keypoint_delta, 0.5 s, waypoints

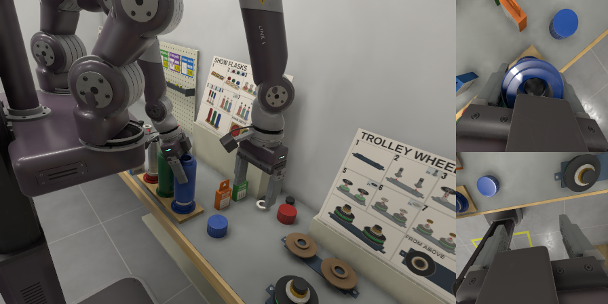R 94 327 459, -1 100 0, 67 1 -74, 84. L -88 444 685, 39 92 -6, -17 0 -99, 72. Base. Camera 598, 5 46 89, 99 -10 0

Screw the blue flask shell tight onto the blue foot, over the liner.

R499500500 L499514500503500515498500484
